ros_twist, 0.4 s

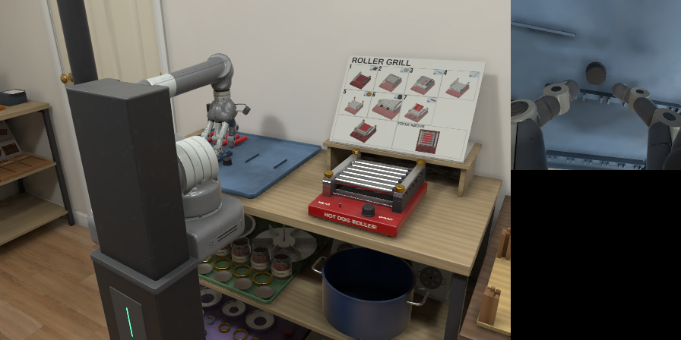R 533 305 77, 0 -1 -100, -98 -20 0, 41, tips 0 -33 176, 30 124 157, 0 31 178, -30 124 157. Base. Camera -592 -725 620, 72 58 -39, 61 -79 -5

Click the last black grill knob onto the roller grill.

twist: {linear: {x: -0.002, y: 0.001, z: -0.017}, angular: {x: 0.00, y: 0.00, z: 0.00}}
gripper: {position: 0.042}
thumb: {thumb_x: 0.000, thumb_y: 0.000, thumb_z: 0.000}
index: {index_x: 0.000, index_y: 0.000, index_z: 0.000}
middle: {middle_x: 0.000, middle_y: 0.000, middle_z: 0.000}
ring: {ring_x: 0.000, ring_y: 0.000, ring_z: 0.000}
cmd_vel: {linear: {x: 0.000, y: 0.000}, angular: {z: 0.000}}
